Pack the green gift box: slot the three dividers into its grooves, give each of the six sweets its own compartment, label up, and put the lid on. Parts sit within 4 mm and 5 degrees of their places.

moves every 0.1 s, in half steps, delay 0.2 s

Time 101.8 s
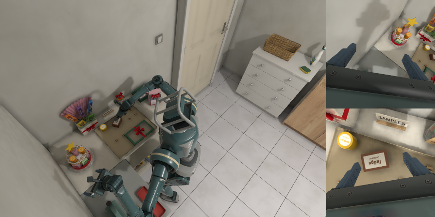C553 R406852492452587512525500597100e490782526 L411767329429567521528500596110e480793289

R496502495500500500500
hold
hold
R500514503
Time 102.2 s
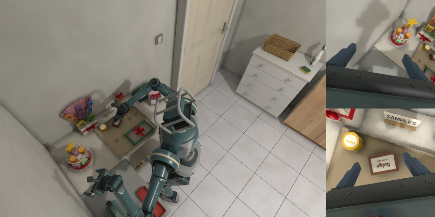C553 R403854489452587512525500597100e488783524 L411767329429567521529500596110e480793289

R500530503
R500538500500502500500
R499536498
R500534500
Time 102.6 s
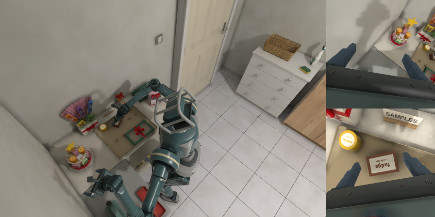C553 R403859489452587512526500597100e487785523 L411767329429567521529500596110e480793289

R500528500
R502516499
hold
hold
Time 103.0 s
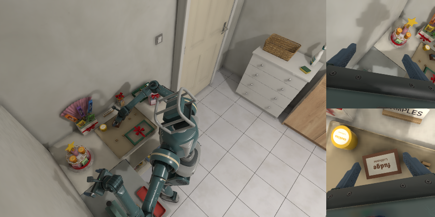C553 R403864489452587512526500597100e487789522 L411767329429567521529500596110e480793289

R500500503502500499483
hold
R500500500
hold
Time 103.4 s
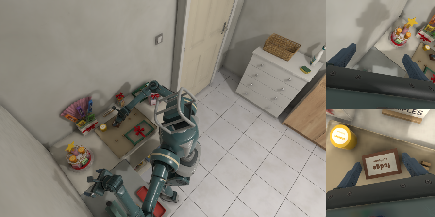C553 R403864489453587513526500597086e487789522 L411767329429567521529500596110e480793289

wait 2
R500484500e503486503
R500468500e505478506
R504456507e509472511
R514456517
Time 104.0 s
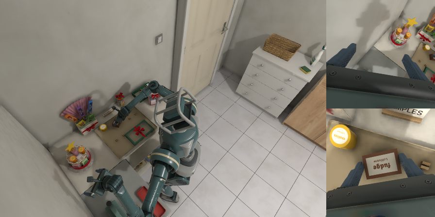C553 R403862490453587513526500597085e487786523 L411767329429567521529500596110e480793289

R531462544
R550474567
R563480583
R567482587e587486558
